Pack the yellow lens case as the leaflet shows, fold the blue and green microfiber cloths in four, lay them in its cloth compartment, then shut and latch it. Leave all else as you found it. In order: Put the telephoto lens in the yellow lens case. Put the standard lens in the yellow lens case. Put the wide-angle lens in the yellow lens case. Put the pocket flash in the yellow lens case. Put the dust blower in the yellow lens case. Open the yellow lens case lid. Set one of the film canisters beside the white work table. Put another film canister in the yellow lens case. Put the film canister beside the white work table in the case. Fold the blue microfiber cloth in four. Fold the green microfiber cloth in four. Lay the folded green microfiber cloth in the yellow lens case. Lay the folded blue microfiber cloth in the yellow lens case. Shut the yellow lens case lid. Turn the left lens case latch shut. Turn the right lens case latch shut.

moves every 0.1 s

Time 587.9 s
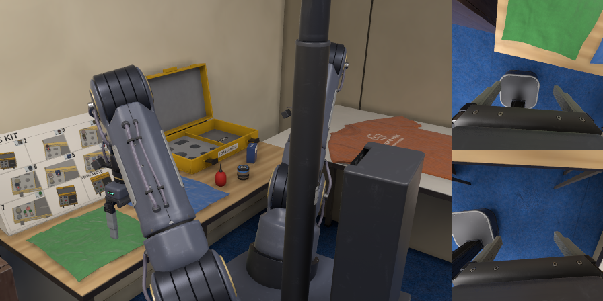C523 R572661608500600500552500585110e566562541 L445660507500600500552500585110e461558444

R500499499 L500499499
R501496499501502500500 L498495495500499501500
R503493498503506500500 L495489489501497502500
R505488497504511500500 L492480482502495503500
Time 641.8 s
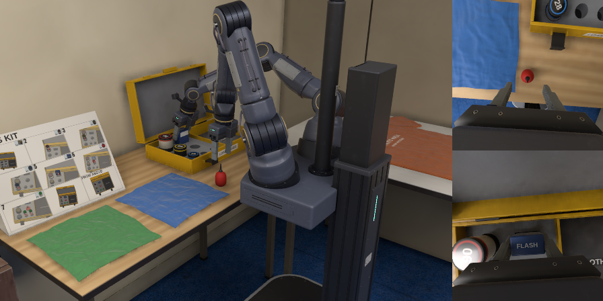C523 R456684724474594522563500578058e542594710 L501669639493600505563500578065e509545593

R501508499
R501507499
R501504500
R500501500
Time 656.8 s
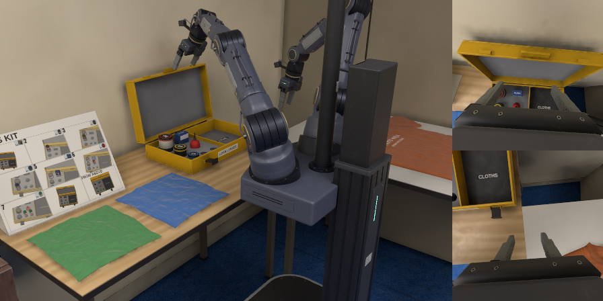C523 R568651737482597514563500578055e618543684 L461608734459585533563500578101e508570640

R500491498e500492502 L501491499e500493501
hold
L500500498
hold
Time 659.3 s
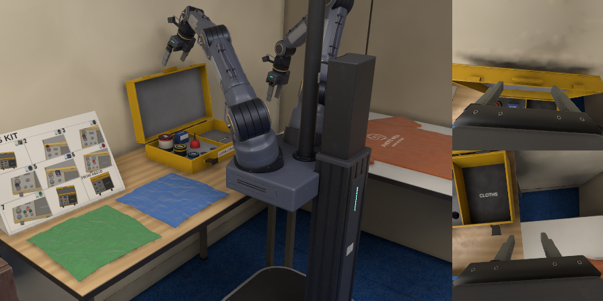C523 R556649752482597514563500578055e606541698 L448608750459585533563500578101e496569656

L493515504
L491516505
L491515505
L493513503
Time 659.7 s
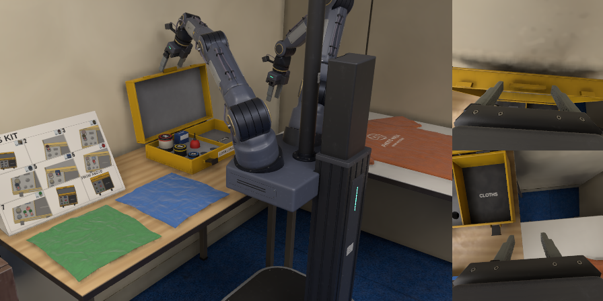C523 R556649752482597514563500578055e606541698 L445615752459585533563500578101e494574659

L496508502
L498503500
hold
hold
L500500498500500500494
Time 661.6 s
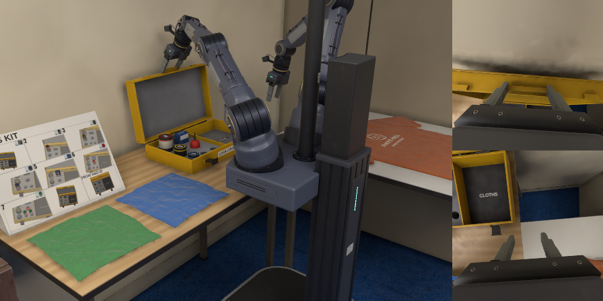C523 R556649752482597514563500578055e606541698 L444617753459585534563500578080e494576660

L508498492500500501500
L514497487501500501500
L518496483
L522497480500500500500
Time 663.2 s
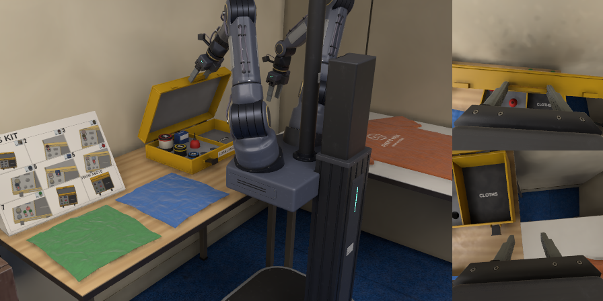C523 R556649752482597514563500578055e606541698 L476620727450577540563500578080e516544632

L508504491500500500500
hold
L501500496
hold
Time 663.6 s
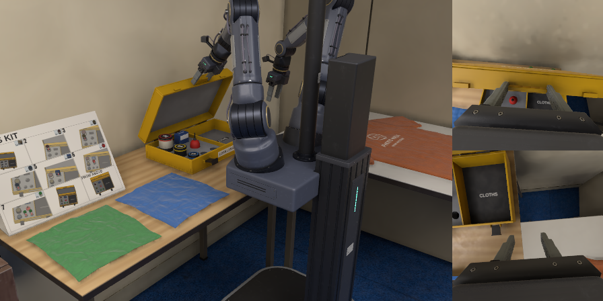C523 R556649752482597514563500578055e606541698 L479622725450577540563500578080e518543631

hold
L499499498
Le486501499
Le476501498
Le473502498
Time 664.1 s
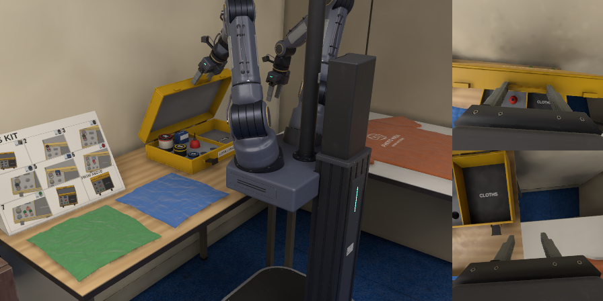C523 R556648751482597514563500578055e606541698 L479622725450577540563500578080e514543631

Le472504498
Le471506498
Le471507498
Le472507499
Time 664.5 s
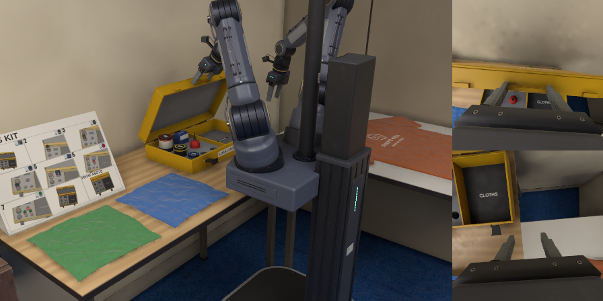C523 R556649752482597514563500578055e606541698 L479622725450577540563500578080e503545630

Le472509500
Le472510500
Le472512500
Le472514501
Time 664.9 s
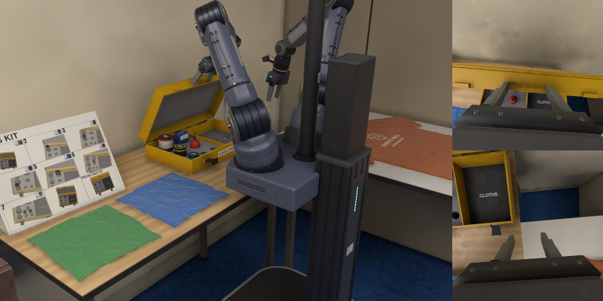C523 R556648752482597514563500578055e606541698 L479622725450577540563500578080e492549630

Le471516502
Le471517502
Le472519503
L500500498e476518503
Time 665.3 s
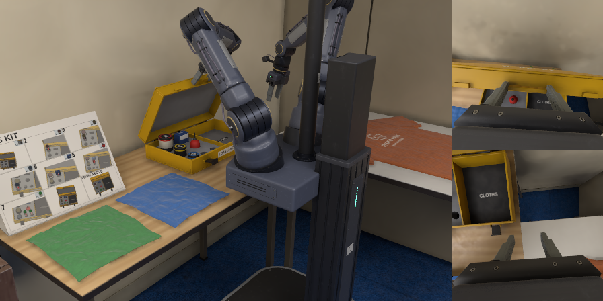C523 R556648752482597514563500578055e606541698 L479622725450577540563500578080e481555631

L503502495500500500500e485511501
L507505492
L511508489501500501500
L514511486
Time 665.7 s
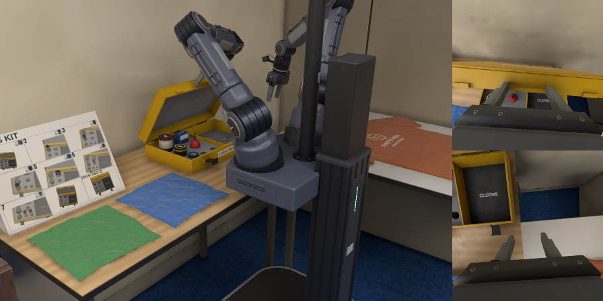C523 R556649752482597514563500578055e606541698 L482624723449575541563500578080e479557631

L516514484501500501500
L518517483501500501500
L518518483501500502500
L518520484501500501500
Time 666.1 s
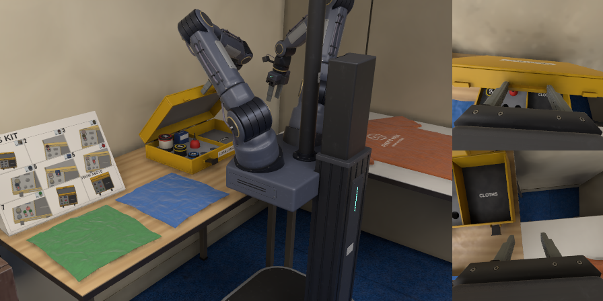C523 R556649752482597514563500578055e606541698 L489630717447573543563500578080e481555632

L517520484501500501500e503504508
L516521485501500501500
L515523485501500502500
L514523486501500502500
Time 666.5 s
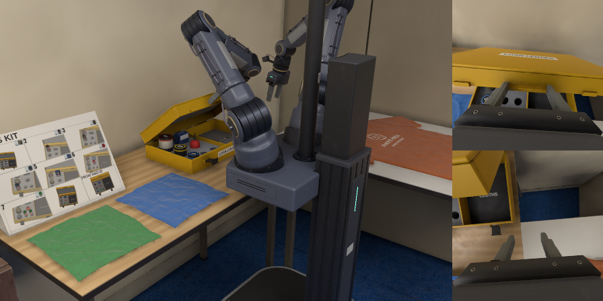C523 R556648752482597514563500578055e606541698 L497639711445571544563500578080e484557636

L513524487501500501500
L513525487501500501500
L511526488501500502500
L511527489501500502500
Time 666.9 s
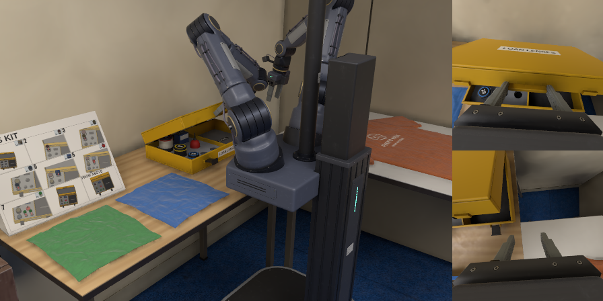C523 R556648752482597514563500578055e606541698 L502650707443568546563500578080e487560643

L509528490501500502500
L508528491501500502500
L507529491501500501500e506521522
L506529492501500501500e505522521
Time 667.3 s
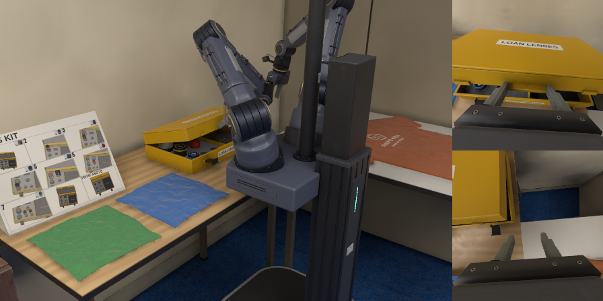C523 R556648752482597514563500578055e606541698 L506662703441565548563500578080e491567652

L505530493501500501500e508523521
L504529494501500502500e509523520
L502526495501500502500
L501521496501500501500
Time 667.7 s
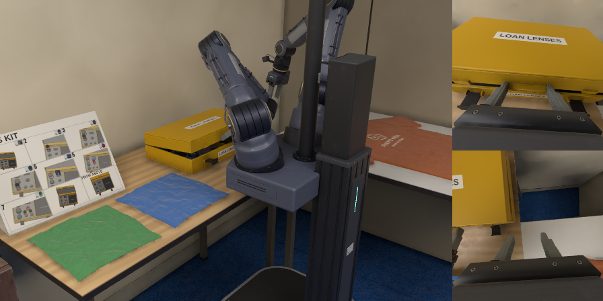C523 R556649752482597514563500578055e606541698 L508674702439562549563500578080e495577661

L500516497
L500510498500500500500
L499505498
hold
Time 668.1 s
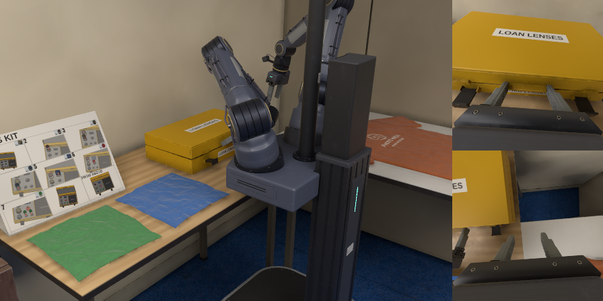C523 R556648752482597514563500578055e606541698 L509679701438561550563500578080e497581664

hold
R489500502
R476501506
R463503511
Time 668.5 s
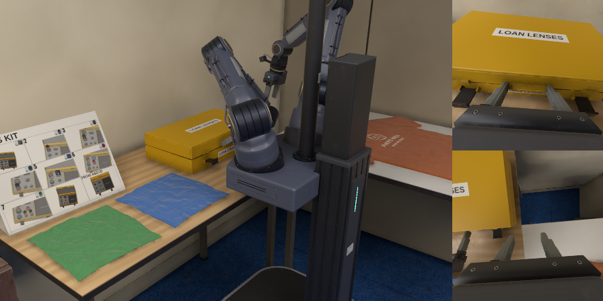C523 R552649753482597514563500578055e606542703 L509679701439561550563500578080e497581664

R455504514
R450504515
R450504515
R450504515
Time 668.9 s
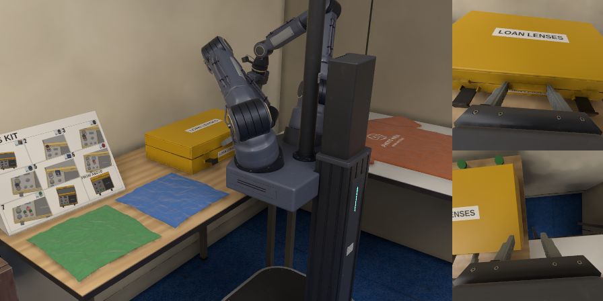C523 R532651760483598514563500578055e598550719 L509679701439561550563500578080e497581664

R449504515
R450504515
R451504515e466525525
R451504514e465526522
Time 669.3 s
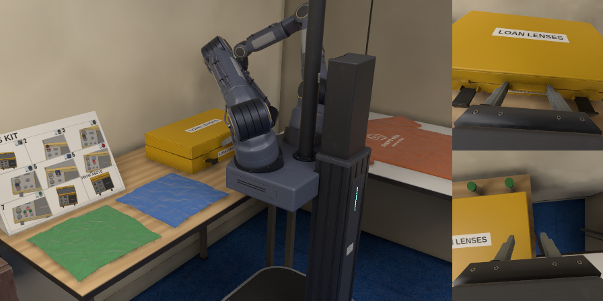C523 R511653767483598514563500578055e584560730 L509679701439561550563500578080e497581664

R450504515
R450504515
R451504515
R452507515
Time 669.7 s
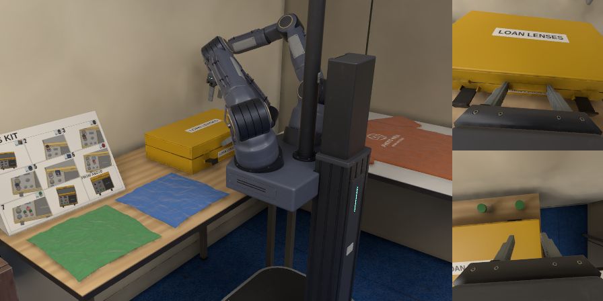C523 R490655774483598514563500578055e568571737 L509679701439561550563500578080e497581664

R454512515
R466518513
R476524511
R484528509
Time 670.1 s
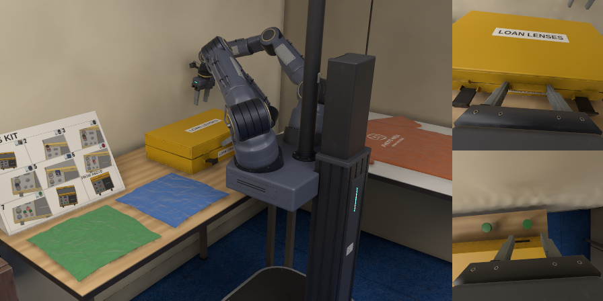C523 R474663781483598514563500578055e552585738 L509679701439561550563500578080e497581664

R488528508
R492523506
R495516503
R497507501
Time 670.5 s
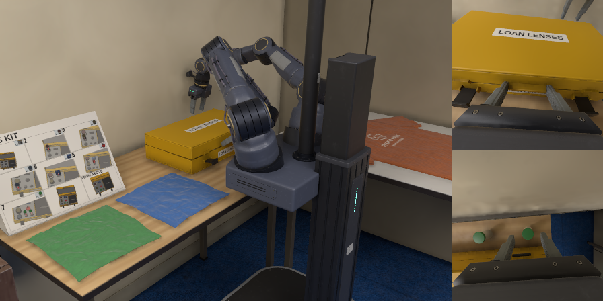C523 R471674784483597514563500578055e547594739 L509679701439561550563500578080e497581664

R499502499
hold
hold
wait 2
R500504498
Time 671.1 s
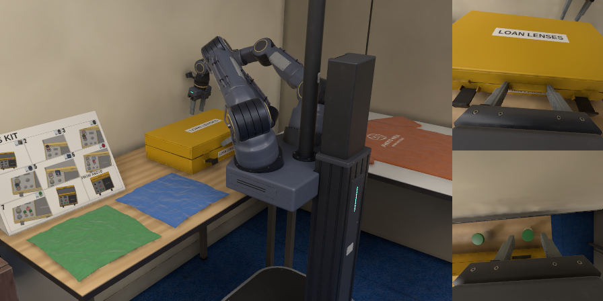C523 R470674784482597514563500578055e546594739 L509679701439561550563500578080e497581664

R500511498e499509502
R501518498e499514504
R501522499
R501525499
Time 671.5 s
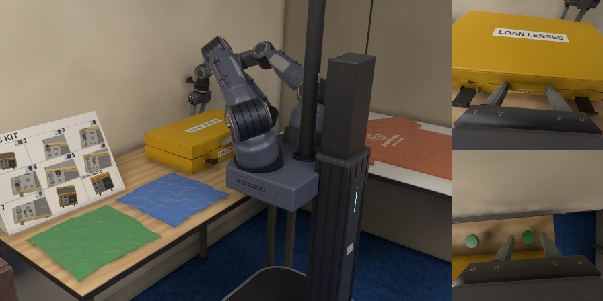C523 R470681784482597514563500578055e546598740 L509679701439561550563500578080e497581664

R500524499
R501518498
R501511498
R500505498
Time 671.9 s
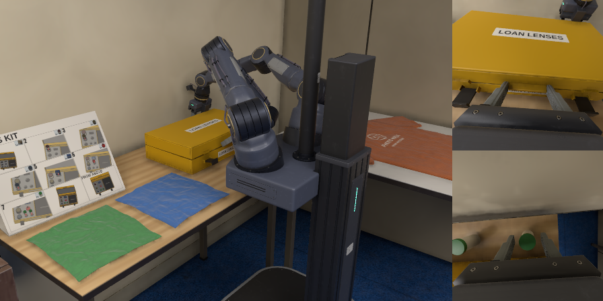C523 R471690784482597514563500578055e545603741 L509679701439561550563500578080e497581664

R500501499
hold
hold
R500499498500500500497
R500499498500500500496
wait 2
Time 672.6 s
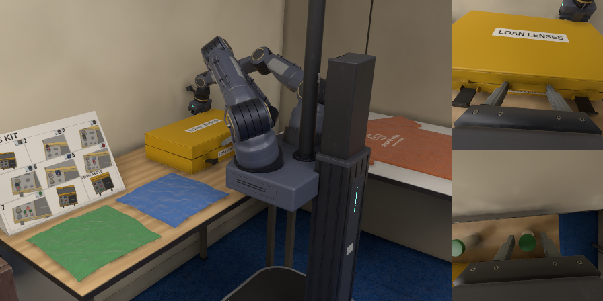C523 R470690784482597514563500578054e545604741 L509679701439561550563500578080e497581664

hold
R500499499500500500497
hold
R500499498501500500497
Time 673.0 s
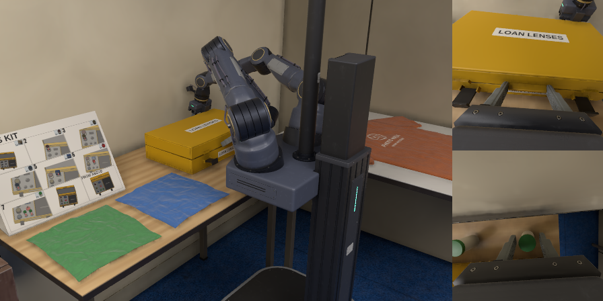C523 R470690784482597514563500578048e545604741 L509679701439561550563500578080e497581664

hold
R500498499500500500497
hold
R501499499500500500497
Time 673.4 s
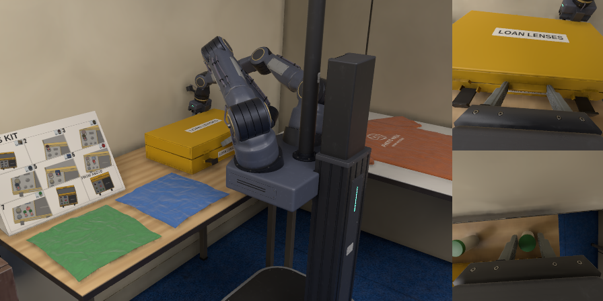C523 R470690784482597514563500578042e545604741 L509679701439561550563500578080e497581664

hold
R501499498500500500497
hold
R500499499500500500497
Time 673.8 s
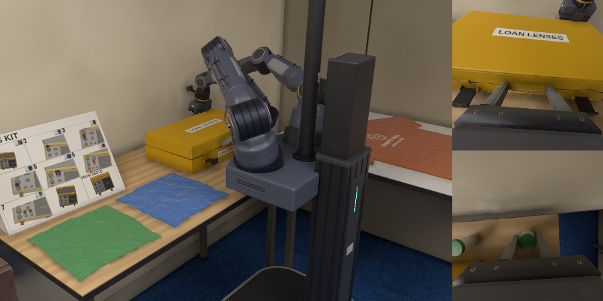C523 R471690784482597514563500578036e545603741 L509679701439561550563500578080e497581664

hold
R500499498500500500497
hold
hold
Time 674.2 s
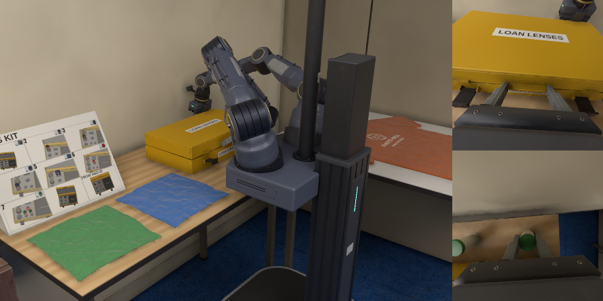C523 R471690784482597514563500578032e545604741 L509679701439561550563500578080e497581664

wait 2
R500489499
R500479499
R500467499
R500461498
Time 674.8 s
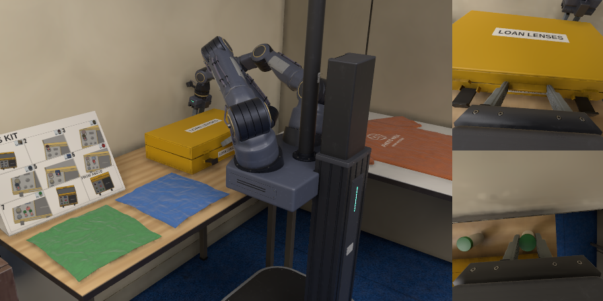C523 R471683784482597514563500578032e546599740 L509679701439561550563500578080e497581664

R500458498
R500458499
R501458499
R503459497e506483497
